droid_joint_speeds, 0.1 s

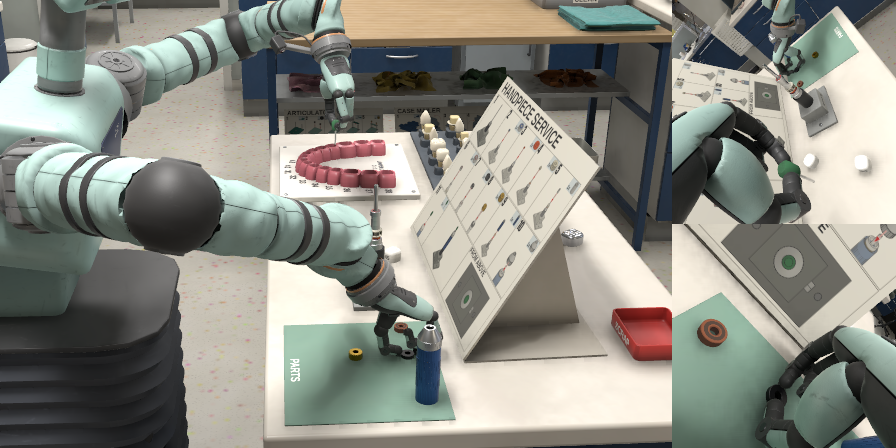R joints 101 80 -106 119 -144 56 -114, 524 -263 0, 0 0 -100, 100 0 0, 7, tips 15 24 91, 15 51 92, 6 36 59. L joints 84 71 -46 113 131 -84 18, 455 129 185, 0 0 -100, -34 94 0, 4, tips 15 -27 90, 16 -48 92, 5 -38 54. Torso joints 210. Base. Camera 367 -1280 642, 6 91 -40, 100 -6 0

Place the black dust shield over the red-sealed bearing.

[0.00, 0.00, 0.00, 0.00, 0.00, 0.00, 0.00, 1.00, 0.000, 0.000, 0.000, 0.000, 0.000, 0.000, 0.000, 0.000, -0.013, 0.00, 0.00, 0.00, 0.00, 0.00, 0.00, 0.00, 1.00, 0.000, 0.000, 0.000, 0.000, 0.000, 0.000, 0.000, 0.000, 0.000, 0.000, 0.000, 0.000, 0.00]
